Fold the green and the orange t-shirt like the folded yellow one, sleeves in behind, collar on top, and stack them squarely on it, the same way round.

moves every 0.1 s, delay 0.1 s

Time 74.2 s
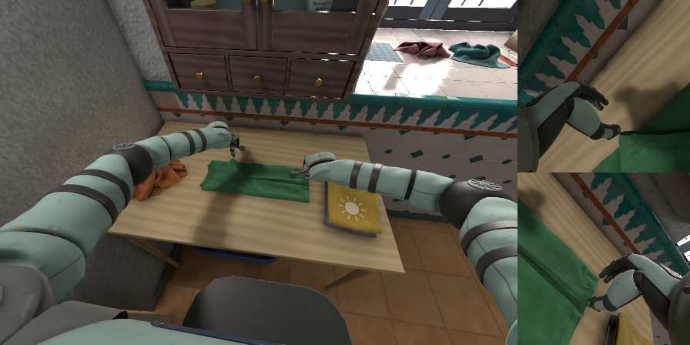C552 R544643362502600509513491599040t513513605i517566606m504566605e595576289 L473647397500600503484503401040t513487604i518434605m503434605e432576314 E508548

L514498504498507500500
L512496500499508501500
L511495497500508501500
L511494495501508500500
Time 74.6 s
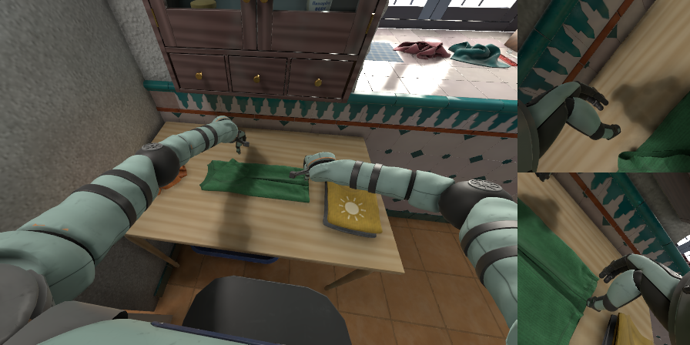C552 R544643362502600509513491599040t513513605i517566606m504566605e595576289 L479647400500600500474500403040t513487604i518434605m503434605e445577315 E508548

L510493494501508500500
L509491493500508500500
L508490492500508500500
L507489491500508500500
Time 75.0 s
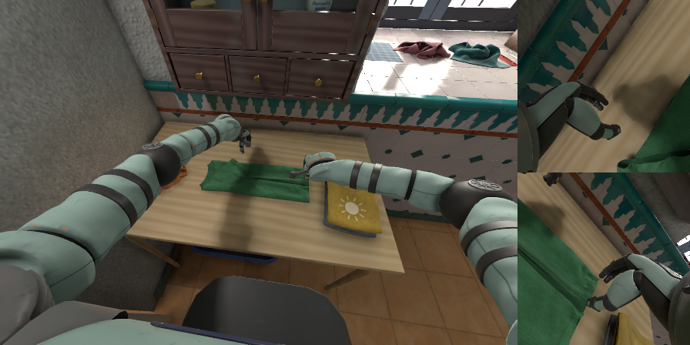C552 R544643362502600509513491599040t513513605i517566606m504566605e595576289 L484645399500600500462500407040t513487604i518434605m503434605e445576315 E508548

L507489490500507500500
L506489489500507500500
L504488488500507499500
L503489488500506499500
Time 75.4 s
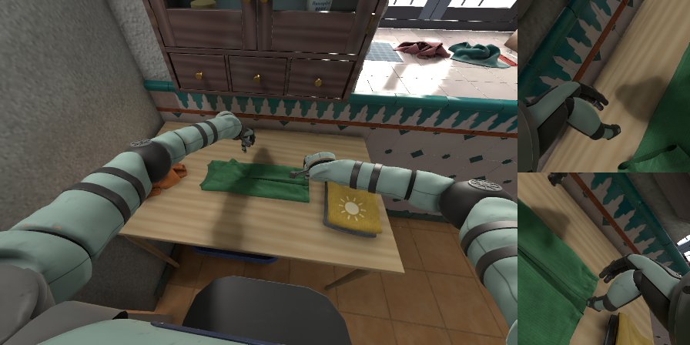C552 R544643362502600509513491599040t513513605i517566606m504566605e595576289 L488641396499600501452500412040t513487604i518434605m503434605e439575315 E508548

L502490489499504500500
L501493493499502500500
L501496497500501500500
L500498498e503498501
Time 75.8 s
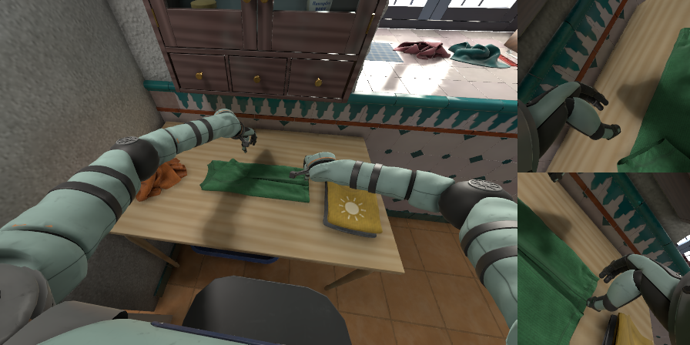C552 R544643362502600509513491599040t513513605i517566606m504566605e595576289 L489638392500600500446500416040t513487604i518434605m503434605e434573316 E508548

Le502497501
hold
hold
hold
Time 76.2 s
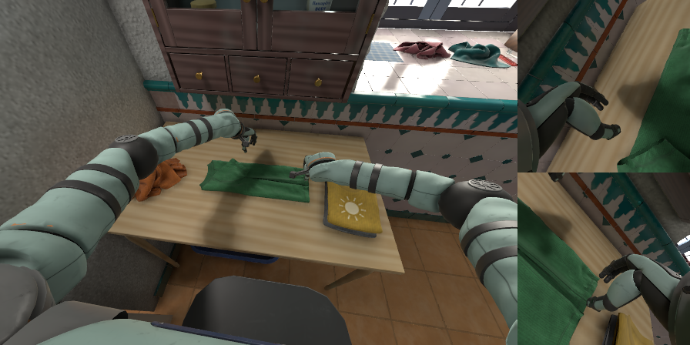C552 R544643362502600509513491599040t513513605i517566606m504566605e595576289 L489638392500600500446500416040t513487604i518434605m503434605e434572316 E508548

R500497499 L500498498
Re501501501 Le500503501
Re502503502 L500497498e498504503
Re503505503 Le496505504
Re504505503 Le495505504
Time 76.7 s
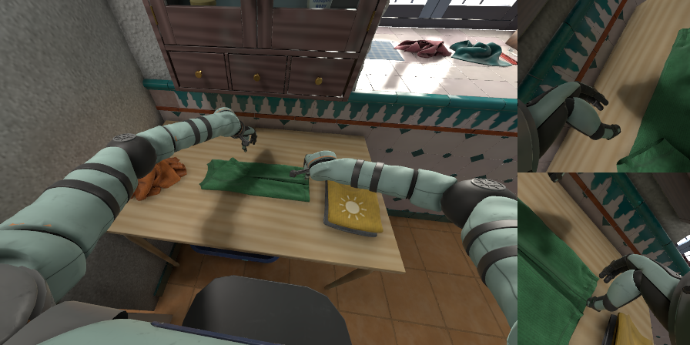C552 R544642361502600509513491599040t513513605i517566606m504566605e595576289 L489637392500600500446500416040t513487604i518434605m503434605e433572316 E508548

Re505507503 Le494506505
R500497499e506508504 Le493506505
Re506509505 Le492508506
R500497499e506509505 L500496499e492509506
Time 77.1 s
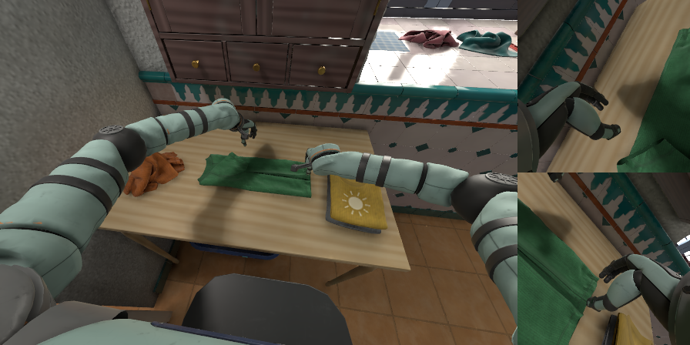C553 R544637359501600509513491599040t513513605i517566606m504566605e597573288 L488631389500600500446500416040t513487604i518434605m503434605e429568316 E508548

Re507510506 Le492510507
Re507511506 Le492510507
Re507512507 Le492511507
Re507511507 Le493510507
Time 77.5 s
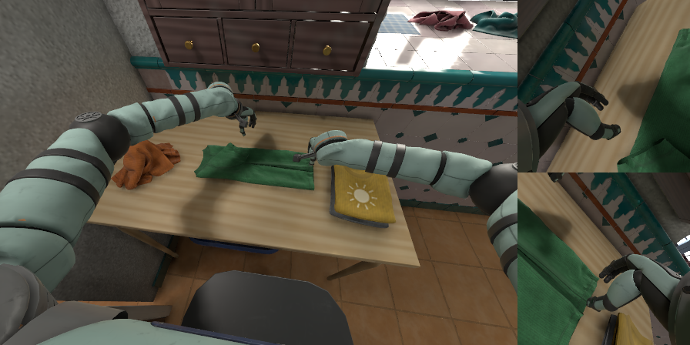C555 R543626354502600509513491599040t513513605i517566606m504566605e600567286 L487621385500600500446500416040t513487604i518434605m503434605e424562314 E508548

Re506512507 Le493511507
Re506512507 Le494511507
Re505512508 Le494511507
Re505512508 Le495512507
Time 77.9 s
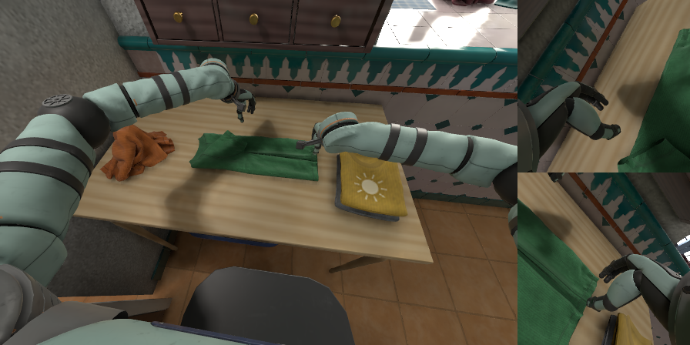C558 R542615349501600509513491599040t513513605i517566606m504566605e602561283 L487609379500600500446500416040t513487604i518434605m503434605e419555311 E508548

Re505512508 Le495513507
Re505512508 Le495512507
Re504512509 Le496513508
Re504512509 L500499498e496514508
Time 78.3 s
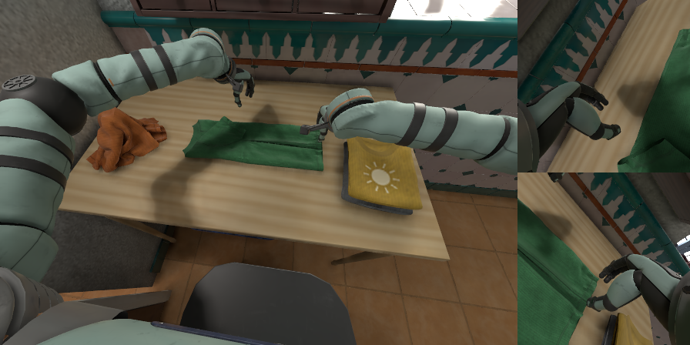C560 R541605344501600509513491599040t513513605i517566606m504566605e604557282 L486600374500600500446500416040t513487604i518434605m503434605e415550308 E508548

Re504512508 Le497513507
R499499499e503510507 L500498499e498511506
Re502508506 Le500509505
Re501507505 Le500508505
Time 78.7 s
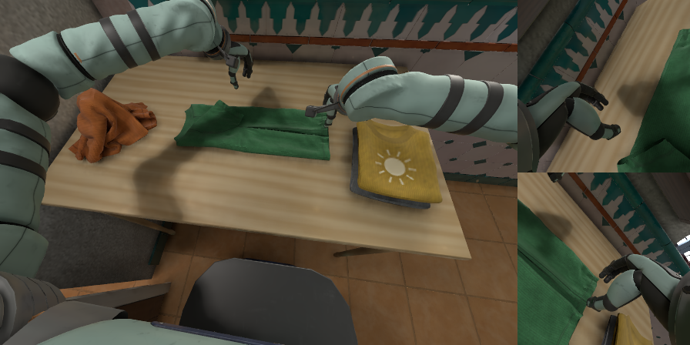C564 R540592337501600509513491599040t513513605i517566606m504566605e605548278 L485587367500600500447500415040t513487604i518434605m503434605e411543304 E508548

R500500499 L500500499
Re501506503 L500501499e502506503
hold
hold
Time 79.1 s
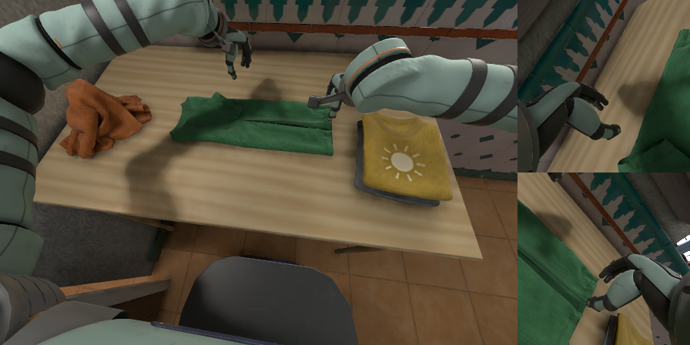C565 R540588334502600509513491599040t513513605i517566606m504566605e605546277 L484582364500600500447500415040t513487604i518434605m503434605e410540302 E508548

R500498499
hold
hold
hold
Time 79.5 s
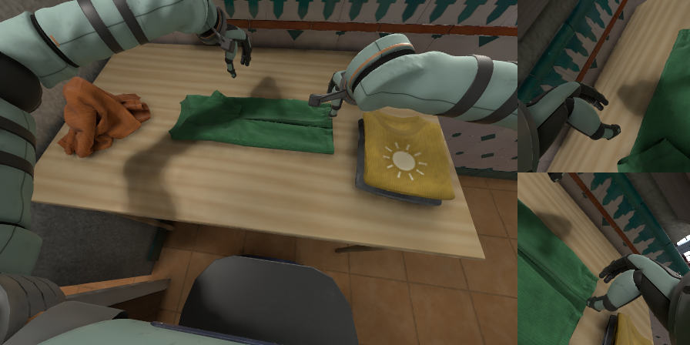C565 R540587334502600509513491599040t513513605i517566606m504566605e605545277 L484582364500600500447500415040t513487604i518434605m503434605e410540302 E508548

R499499497499496500500t500502500i500499500 L497500500499499500500
R498497493499492500500t500507499i500496499m500498500 L494499500498498501500
R498496491499489500500t500503500i500497500 L492499500498497501500
R498496491499488500500t500505499i500496499 L491499500498497501500
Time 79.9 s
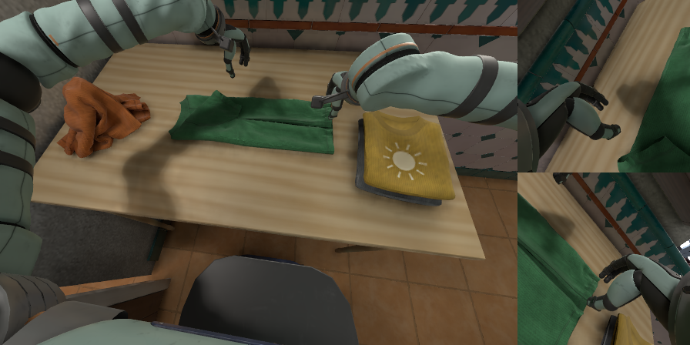C565 R539587333501600508507492599038t513515605i517565605m504565605e607545276 L483582364499600499448498415040t513487604i518434605m503434605e410539302 E508548

R498497491498488500500t500499500i500499500m500498500 L490500500497497501500
R497498491498487500500m500499500 L490501500497497502500
R498497491498486500500 L490501500497496502500
R498497490498485500500i500501500 L490501500496496502500
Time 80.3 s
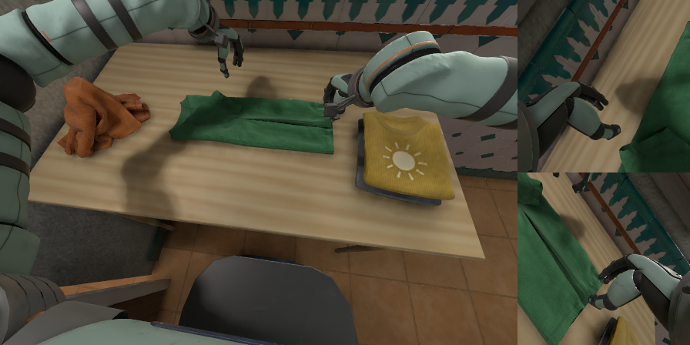C565 R538586329500600506488494599033t513517604i517562605m504563605e610545273 L479583365498600495452494412040t513487604i518434605m503434605e409539302 E508548

R498498490498485500500 L490501500496496501500
R498498491498484500500 L490501500497496501500
R498499490498484500500 L490502500497496502500
R498499490498484500500 L491503499496496502500
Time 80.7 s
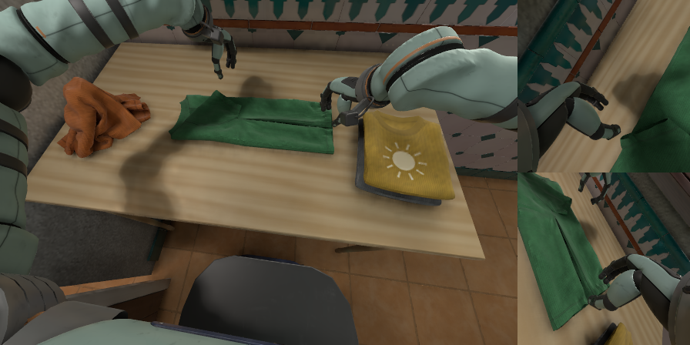C565 R537585325500600503465497594034t513516604i517563605m504563605e613546270 L474584365496599489458488410040t513487604i518434605m503434605e408538301 E508548

R498499491498483500500 L492503499496496502500
R499499492498483500500 L492503500497496502500
R499500492499484500500 L492504499497496502500
R499501492500484500500 L492504499496495502500
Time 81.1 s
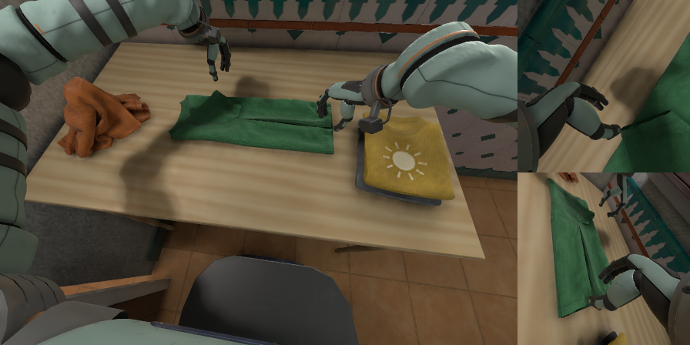C565 R537586322500600500443500582034t513516604i517563605m504563605e616546267 L470586365494598483464482409040t513487604i518434605m503434605e408538301 E508548

R499502492500483500500 L493504499496495502500
R499502492500483500500 L494504498497496501500
R499503493500484500500 L494506498498498501500
R499504494500485500500 L494508498
